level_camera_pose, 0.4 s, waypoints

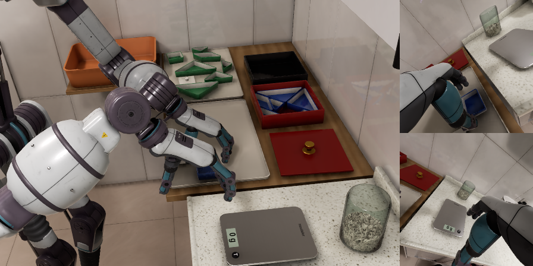R -49 661 717, 0 100 0, 99 0 -10, 119, tips 21 -14 152, 30 130 154, 6 130 155. L -29 800 1002, 0 100 0, -100 0 -8, 84, tips 22 -6 153, 34 -110 155, 9 -110 155. Base. Camera 864, -4 58 81, 100 6 0
R488665429500600500599500490119t500500500i500500500m500500500 L493700500500600500400500492084t500500500i500500500m500500500 B500500500

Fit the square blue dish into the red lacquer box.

L493701500500600500400500492078t500495500i500502500m500503500
